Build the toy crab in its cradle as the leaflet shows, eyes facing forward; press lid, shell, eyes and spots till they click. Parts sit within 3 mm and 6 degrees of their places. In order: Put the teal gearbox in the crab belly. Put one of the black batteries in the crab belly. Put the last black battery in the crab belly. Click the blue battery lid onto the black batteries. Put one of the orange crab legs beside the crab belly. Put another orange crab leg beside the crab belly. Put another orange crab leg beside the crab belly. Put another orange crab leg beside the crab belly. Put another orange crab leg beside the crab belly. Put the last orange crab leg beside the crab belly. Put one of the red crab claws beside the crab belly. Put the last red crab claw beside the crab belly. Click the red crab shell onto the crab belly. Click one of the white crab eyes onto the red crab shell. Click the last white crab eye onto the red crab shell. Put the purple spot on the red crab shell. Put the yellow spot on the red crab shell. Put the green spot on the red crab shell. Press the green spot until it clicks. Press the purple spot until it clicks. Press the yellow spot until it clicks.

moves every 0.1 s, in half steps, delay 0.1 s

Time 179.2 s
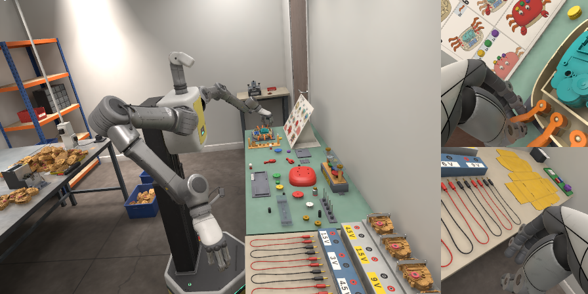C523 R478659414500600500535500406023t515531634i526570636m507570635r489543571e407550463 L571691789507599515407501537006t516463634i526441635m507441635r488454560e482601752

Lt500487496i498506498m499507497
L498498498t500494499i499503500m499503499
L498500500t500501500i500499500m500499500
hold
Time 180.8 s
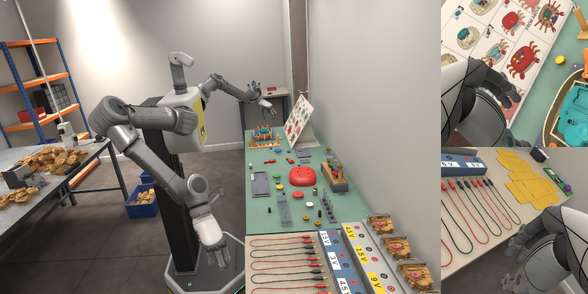C523 R478659413500600500535500406023t515531634i526570636m507570635r489543571e407550463 L572669771510599512420501560058t512487634i526413635m507413635r490457571e478583753

L509490363496566503500t500499500
L506498361497566505500
L506500359495566505500
L506500359495566505500
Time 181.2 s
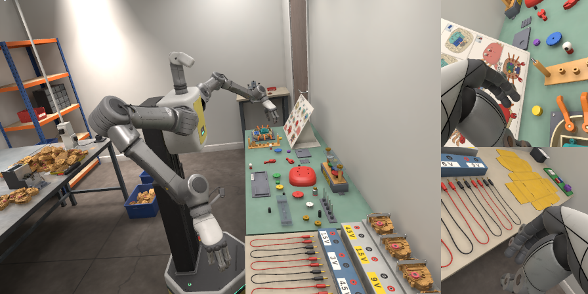C523 R478659414500600500535500406023t515531634i526570636m507570635r489543571e407550463 L574667744511599506455500589058t512487634i526412635m507412635r489457571e482582752

L508500361497566505500
L508498359499566506500
L508498359499566506500
L508498359499566506500
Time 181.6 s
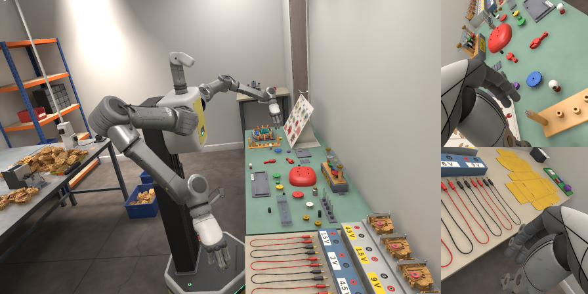C523 R478659413500600500535500406023t515531634i526570636m507570635r489543571e407550463 L575667715509600500500500600058t513486634i526412635m507412635r489457571e494587748

L508500359501566506500e591526447
L508502359501564504500e599522436
L508504361501564504500
L508522361501564504500
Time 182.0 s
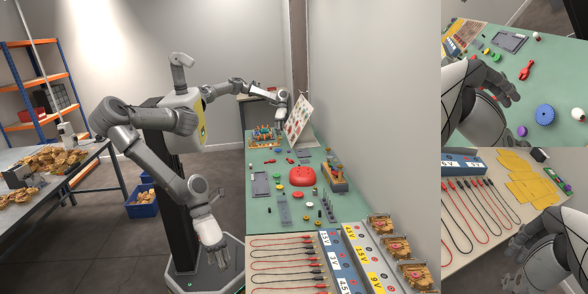C523 R478659413500600500535500406023t515531634i526570636m507570635r489543571e407550463 L577668686505600497545500589058t513486634i526412635m507412635r489457571e512592738

L506550361503564504500
L508568361505564503500
L507580363505564503500
L505572376504558501500
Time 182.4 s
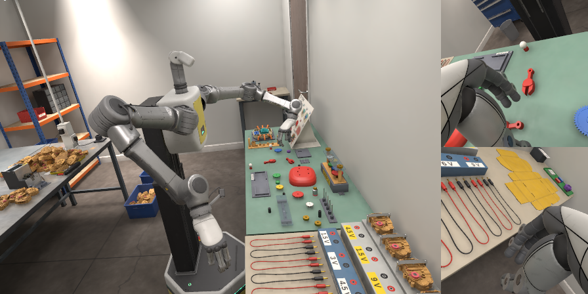C523 R478659413500600500535500406023t515531634i526570636m507570635r489543571e407549462 L579681654500600499583500555058t513486634i526412635m507412635r489457571e537604710

L503554392502550500500
L503528427502534498500
L500512462502518500500
L500500488500508500500
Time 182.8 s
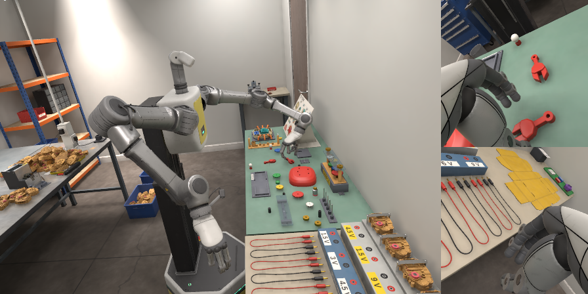C523 R478659413500600500535500406023t515531634i526570636m507570635r489543571e407549462 L580689638500600500595500533058t513486634i526412635m507412635r489457571e544609692

L498500498
hold
hold
hold
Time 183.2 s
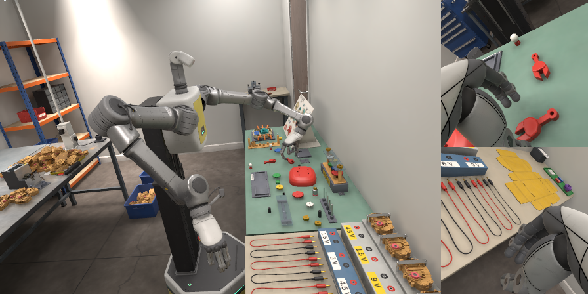C523 R478659413500600500535500406023t515531634i526570636m507570635r489543571e407549463 L580689637500600500595500530058t513486634i526412635m507412635r489457571e545610690

hold
hold
L497498505
hold
hold
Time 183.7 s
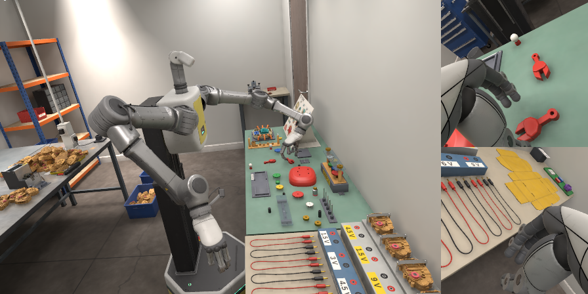C523 R478659413500600500535500406023t515531634i526570636m507570635r489543571e407549462 L580689637500600500595500530058t513486634i526412635m507412635r489457571e545610690

L498500502
hold
L498500502t500497500i500503500m500503500
L498504502t501495500i500505500m500505500
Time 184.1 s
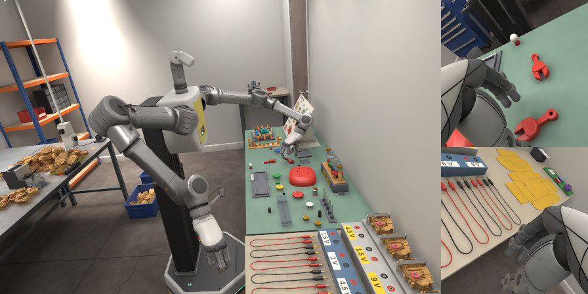C523 R478659413500600500535500406023t515531634i526570636m507570635r489543571e407549462 L580689637500600500595500530058t513486634i526412635m507412635r489457571e545610690

L498512502i500505500m500505500
L498520502t501496500i500505500m500505500
L500522502500500498500t501496500i500505500m500505500
L500524500i500505500m500505500
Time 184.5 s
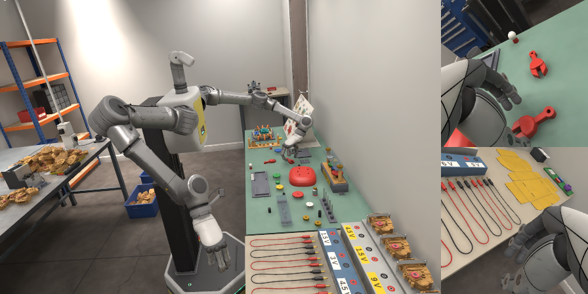C523 R478659413500600500535500406023t515531634i526570636m507570635r489543571e407549462 L580693637500600500595500531045t513480634i526419635m507419635r489457571e545612689

L498522500t501496500i500504500m500505500
L498516500t501496500i500504500m500505500
L498508502i500504500m500505500
L498504502t501496500i500504500m500505500
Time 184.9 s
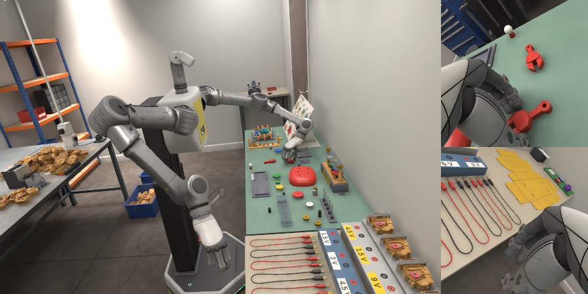C523 R478659413500600500535500406023t515531634i526570636m507570635r489543571e407549462 L581697637500600500595500531035t514476634i526425635m507426635r489457571e545614687

Lt501496500i500504500m500505500
Li500504500m500505500
Lt500501500i500504500m500501500
Li500504500m500500499
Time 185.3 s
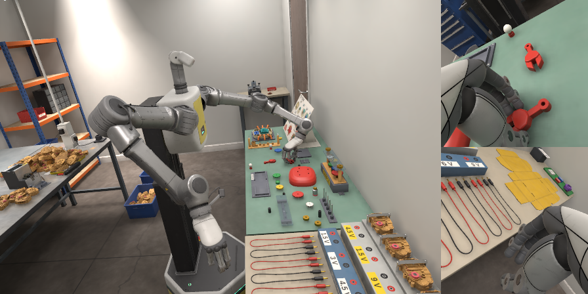C523 R478659413500600500535500406023t515531634i526570636m507570635r489543571e407549462 L581697637500600500595500531029t515474634i526429635m507429636r489457571e545614687

L498498502i500504500
Li500505500
Lt500496500i500501500m500501500
L498496502t501488498i499503499m500504499r500500498
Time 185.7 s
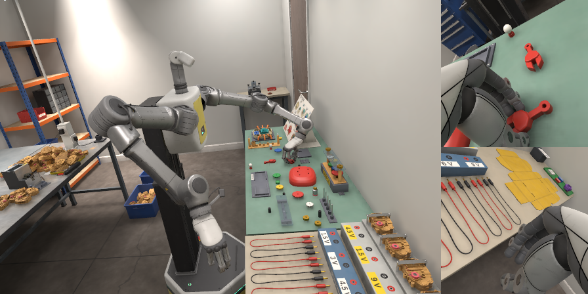C523 R478659413500600500535500406023t515531634i526570636m507570635r489543571e407549462 L581697637500600500595500531029t514476634i526433636m507429635r489457571e545614687

L498488502t502482496i499505498m500507498r500500497
L497472505500502500500t501482495i499508497m500508497r500500497
L492444513500504500500t501483496i499510497m500509497r500500497
L485420535498512500500t501484496i498510497r500500497
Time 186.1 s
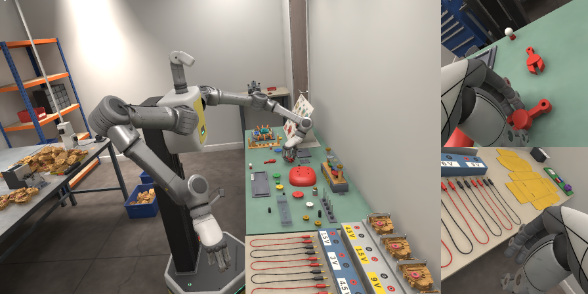C523 R478659413500600500535500406023t515531634i526570636m507570635r489543571e407549462 L580693638500600500596500530025t515472634i526432635m507430635r489457568e545613688

L472408567496524501500t501484496r500500497
L457418598496534501500t501483496r500500497
L448444620496542501500t501483496r500499497
L444470630496546503500t501483496r500499497
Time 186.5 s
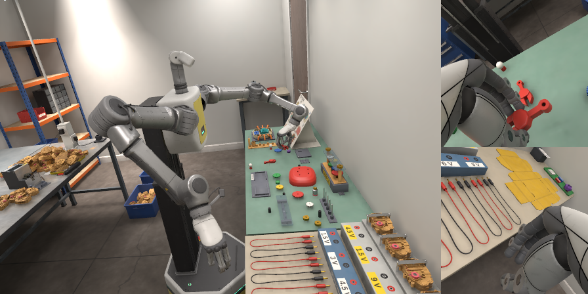C523 R478659413500600500535500406023t515531634i526570636m507570635r489543571e407549463 L573676655501600498600499508025t515473634i525432635m507430635r490456564e540598707

L444488634494548503500t501483496
L444496634494548503500t501483496r500499498
L442500635497548505500t501483496
L442500635497548505500t501483495r499499499e445462563
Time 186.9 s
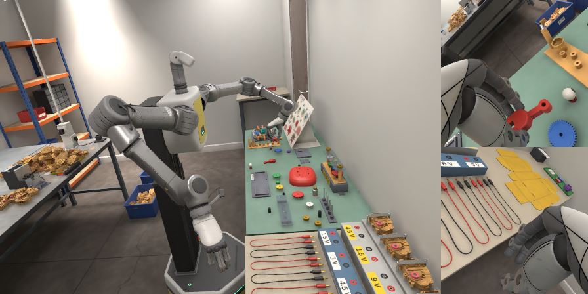C523 R478659413500600500535500406023t515531634i526570636m507570635r489543571e407549462 L563674679500600494598499478025t515473634i525432635m507430635r489455561e531593721

L444500634497548505500t501483495r499498499
L444500634496548503500t501483496
L442500635497548505500t501483496
L442500635497548505500t501483496
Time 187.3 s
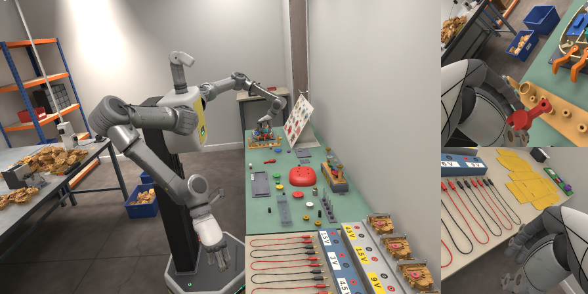C523 R478659413500600500535500406023t515531634i526570636m507570635r489543571e407549462 L550674709495599491583500444025t515473634i525432635m507430635r488453560e514583737

L444500634499548504500t501483496
L444502630499548504500t501483496
L445508624499546504500t501483496
L453518611499540504500t501483496
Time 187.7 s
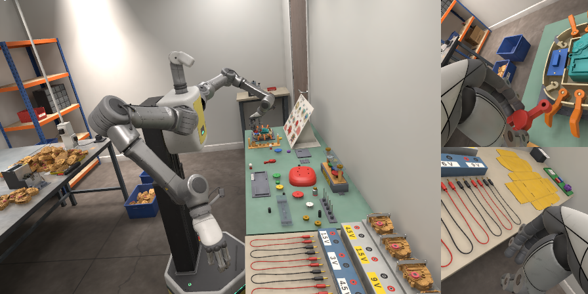C523 R478659413500600500535500406023t515531634i526570636m507570635r489543571e407549462 L539675735489599492560500420025t515473634i525432635m507430635r488453560e497575746

L464538581501528504500t501483496
L478550550500518502500t501483496
L492542524t501483496
L497524509t501483496
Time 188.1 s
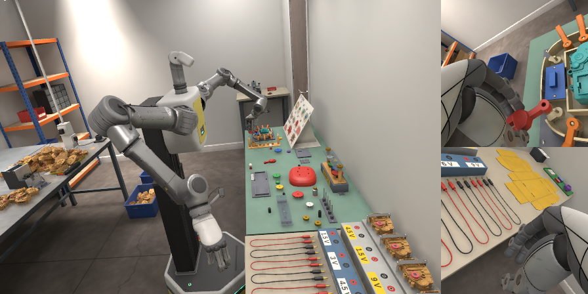C523 R478659413500600500535500406023t515531634i526570636m507570635r489543571e407550462 L534683747486599493547500412025t515473634i525432635m507430635r488453560e493576748

Lt501483496
L496502499t501483496
Lt501483496
Lt501483496m499508497
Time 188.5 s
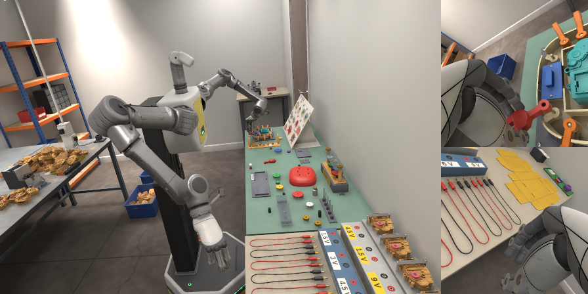C523 R478659413500600500535500406023t515531634i526570636m507570635r489543571e407549462 L534685747486599493547501412025t515473634i525432635m507430635r488453560e494577748

Lt501483496
Lt501483496
L500498500t501483496
L500498498t501483496
Lt500483496
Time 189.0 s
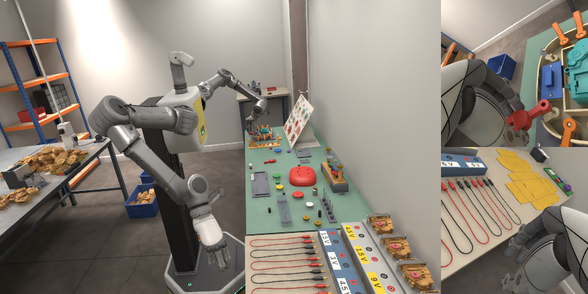C523 R478659413500600500535500406023t515531634i526570636m507570635r489543571e407549462 L534685747486599493547501412025t515473634i525432635m506431635r488453560e494577748

Lt500483496
Lt500483496
Lt500483496
L500502500502502502500t500483496
L500504498507504503500t500483496
L500508498t500483496
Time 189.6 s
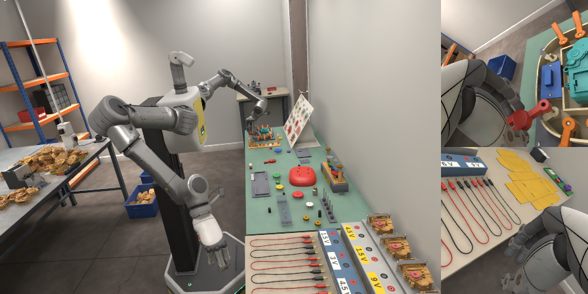C523 R478659413500600500535500406023t515531634i526570636m507570635r489543571e407549462 L535685747485599494547502411025t515473634i525432635m506431635r488453560e494577748

L498508500t500483496
L498508500t500483496
L498506498t500483496
L496504499501500496500t500483496
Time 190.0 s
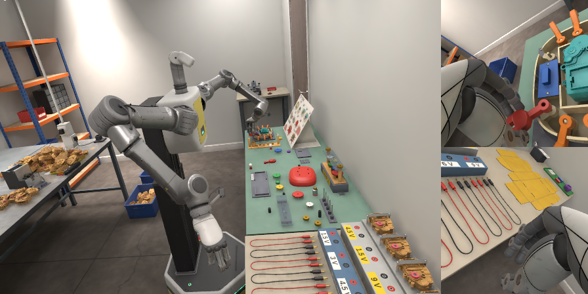C523 R478659413500600500535500406023t515531634i526570636m507570635r489543571e407549462 L535687747485599496546504411025t515473634i525432635m506431635r488453560e496579747

L494504501503500493500t500483496
L494506501505500491500t500483496
L495510497506500489500t500483496e504494497
L495512497506500487500t500483496e500498500
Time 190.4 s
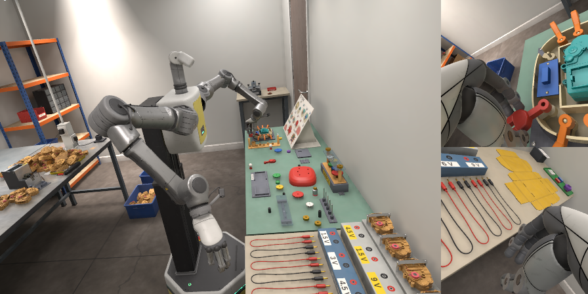C523 R478659413500600500535500406023t515531634i526570636m507570635r489543571e407549462 L534688747490599499546504411025t515473634i525432635m506431635r488453560e495579747

L496510499506500487500t499483496e500504500
L494510499505500491500t499483496i499509497
L496510499505500493500t499483495
Lt499483495
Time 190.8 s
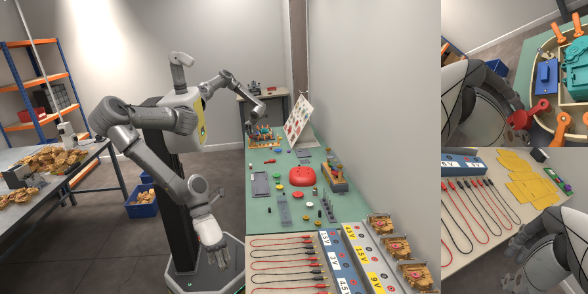C523 R478659413500600500535500406023t515531634i526570636m507570635r489543571e407550463 L534691746498600503546504411025t515473634i526432635m506431635r488453560e496579747

L498502500t499483496
Lt499483496
Lt499483496
Lt499485497i499507498m500507498
Lt500494499i500503499m500503499
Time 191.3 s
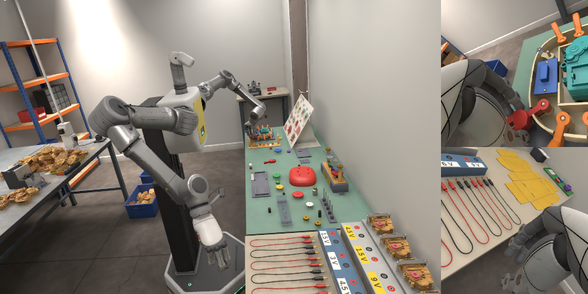C523 R478659413500600500535500406023t515531634i526570636m507570635r489543571e407550463 L534692746498600504546504411025t515473634i526432635m506431635r488453560e496580747

Lt500501500i500499500m500499500
hold
Li500499500m500499500
L498496500t500501500
L498494500t500502500i500498500m500498500
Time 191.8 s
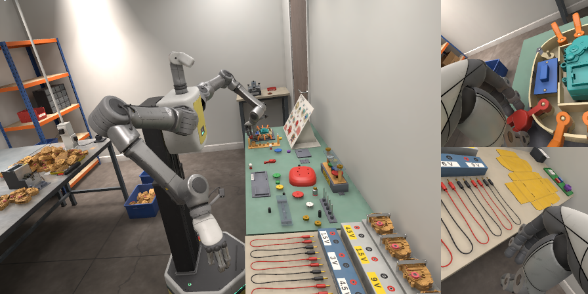C523 R478659413500600500535500406023t515531634i526570636m507570635r489543571e407550463 L534692746498600504546504411029t514475634i526431635m507429635r488453560e496580747

L498484500t499506500i500493500m500493500r500501502
L498472500t499508500i500488500m500490500r501503506
L499456496500496498500t498510500i500486500m500488500r501503507
L500444490500492498500t499508500i500488500m500490500r500502507
